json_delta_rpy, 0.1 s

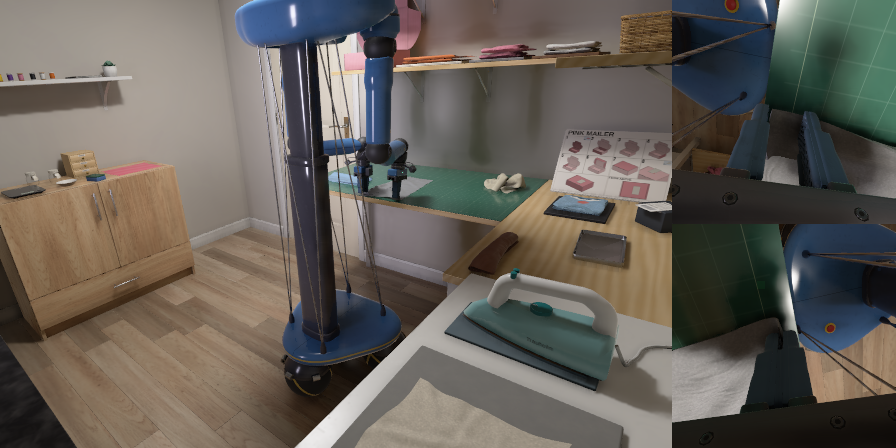R 311 -134 827, -14 0 -99, -99 0 14, 2. L 313 58 823, -7 0 -100, 100 0 -7, 28. Base. Camera -1202 -1094 1380, 70 62 -36, 65 -76 -6

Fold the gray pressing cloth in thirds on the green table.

{"right": {"grip": 0.05}, "left": {"position": {"x": -0.4, "y": 1.5, "z": 3.3}, "rotation": {"roll": 0.0, "pitch": -0.2, "yaw": 0.0}}}
